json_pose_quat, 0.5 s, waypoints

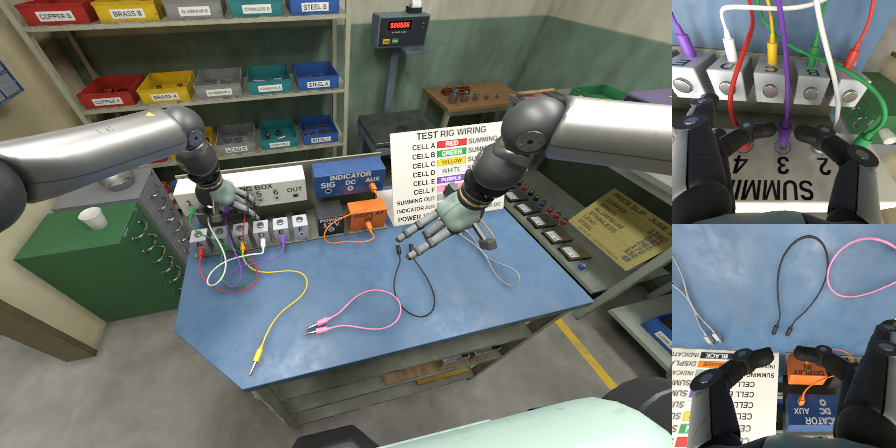R 491 -336 1038, 20 4 -98, -19 98 0, 20, tips 0 -20 129, 23 101 131, 0 18 131, -23 102 129. L 726 187 986, 27 4 -96, -2 100 3, 18, tips 0 20 129, 23 -79 145, 0 -16 131, -23 -79 144. Base. Camera 135 -16 1514, 68 -13 -73, -19 -98 0
{"right": {"position": [0.491, -0.336, 1.038], "rotation": [0.103, -0.094, 0.990, 0.011], "gripper": 0.020, "thumb": [0.000, -0.020, 0.129], "index": [0.023, 0.101, 0.131], "middle": [0.000, 0.018, 0.131], "ring": [-0.023, 0.102, 0.129]}, "left": {"position": [0.726, 0.187, 0.986], "rotation": [0.137, -0.010, 0.990, 0.016], "gripper": 0.018, "thumb": [0.000, 0.020, 0.129], "index": [0.023, -0.079, 0.145], "middle": [0.000, -0.016, 0.131], "ring": [-0.023, -0.079, 0.144]}, "base": [0.000, 0.000, 0.000]}

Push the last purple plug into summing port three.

{"right": {"position": [0.490, -0.336, 1.039], "gripper": 0.021, "thumb": [0.000, -0.021, 0.129], "index": [0.023, 0.105, 0.127], "ring": [-0.023, 0.103, 0.129]}, "left": {"position": [0.708, 0.186, 0.989], "rotation": [0.174, -0.008, 0.985, -0.003], "thumb": [0.000, 0.018, 0.129], "index": [0.023, -0.093, 0.136], "middle": [0.000, -0.018, 0.131], "ring": [-0.023, -0.093, 0.137]}}
